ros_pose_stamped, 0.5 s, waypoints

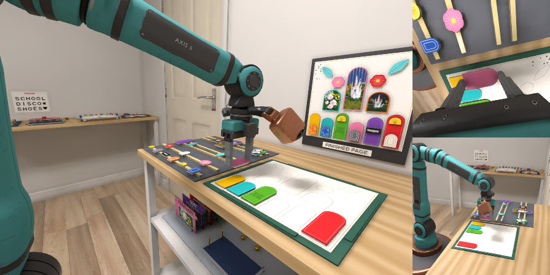R 443 -389 55, 1 1 -100, 82 -57 0, 73. Base. Camera -111 -457 249, 93 29 -23, 30 -96 1
pose: {position: {x: 0.4428, y: -0.3889, z: 0.0552}, orientation: {x: -0.885, y: -0.465, z: -0.006, w: 0.002}}
gripper: {position: 0.0729}
base: {forward: 0.0000, left: 0.0000, turn_left: 0.000}

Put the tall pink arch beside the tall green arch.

pose: {position: {x: 0.3332, y: -0.4696, z: 0.0436}, orientation: {x: -0.885, y: -0.465, z: -0.002, w: 0.001}}
gripper: {position: 0.0680}
base: {forward: 0.0000, left: -0.0003, turn_left: 0.000}
